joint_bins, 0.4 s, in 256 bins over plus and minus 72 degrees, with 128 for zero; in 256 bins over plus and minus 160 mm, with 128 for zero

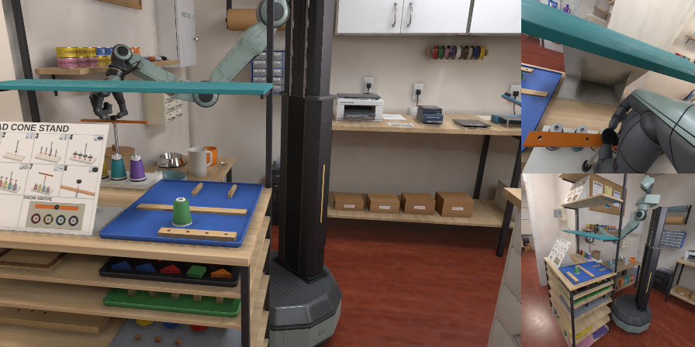R joints 27 36 86 36 -101 -30, 681 -152 1076, -9 23 -97, 93 36 0, 17, tips 22 31 129, 23 81 130, 8 52 89, -13 48 79. Torso joints 741. Base. Camera 1096 1293 1327, -57 -76 -31, -80 60 0

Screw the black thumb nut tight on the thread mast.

128 127 131 127 129 132 26 128 129 128 128 125 127 128 128 128 128 128 127 128 128 128 128
